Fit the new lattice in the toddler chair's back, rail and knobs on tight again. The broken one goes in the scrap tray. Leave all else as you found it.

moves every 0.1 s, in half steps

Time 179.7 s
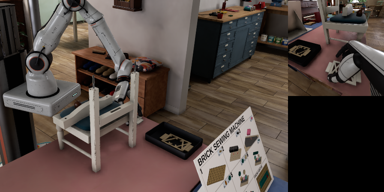C526 R496676548548582468445500416059t522511677i521621678m509562606r486557594l470556585e421542589

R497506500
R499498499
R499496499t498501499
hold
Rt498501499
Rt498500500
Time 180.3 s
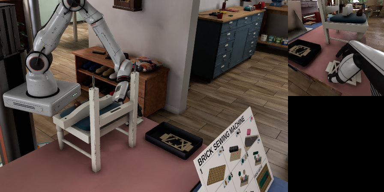C526 R496676548548582468445500416058t521512676i521621678m509562606r486557594l470556585e421542589

hold
R497498500
R497486500
R493472501
R483468505
R471470510500502500500t501500500
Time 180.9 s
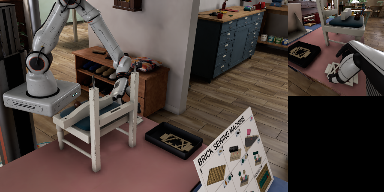C526 R494671549548582468445500416058t520512676i521621678m509562606r486557594l470556585e417539589

R461478525
R453486541501502501500
R461494544
R476498536500498500500
R489500521
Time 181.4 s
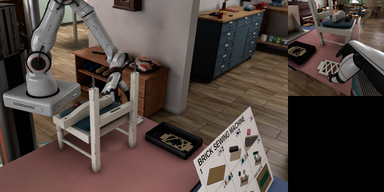C526 R485668558548582468445500416058t521512676i521621678m509562606r486557594l470556585e409536592

hold
hold
hold
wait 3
R500500500
hold
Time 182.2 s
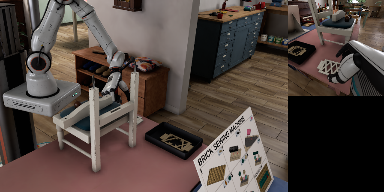C526 R485668559548582468445500416058t521512676i521621678m509562606r486557594l470556585e409536592

hold
hold
R499500499
R499504499
R499508499
R499508499
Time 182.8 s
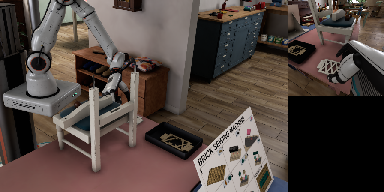C526 R485669559548582468445500416058t521512676i521621678m509562606r486557594l470556585e410536592

R499508499
R499508499
R500508500
R500508500
R499508499
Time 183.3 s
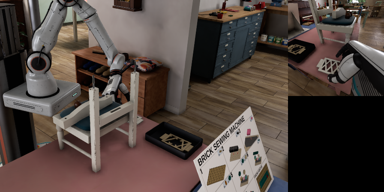C526 R485672559548582468445500416058t521512676i521621678m509562606r486557594l470556585e412537593

R499508499
R497510500
R497510500
R499508499
R499508499
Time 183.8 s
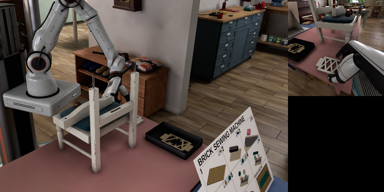C526 R485675559548582468445500416058t521512676i521621678m509562606r486557594l470556585e414539594

R499508499
R499508499
R499506499
R499504499
R497504500
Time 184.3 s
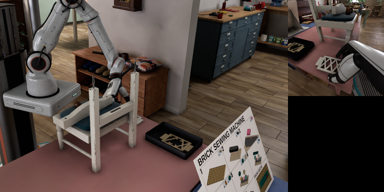C526 R485677559548582468445500416058t522512676i521621678m509562606r486557594l470556585e416539594

R499498499
R499498499
hold
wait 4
R500502500
R500506500501502501500t500504500i500497500
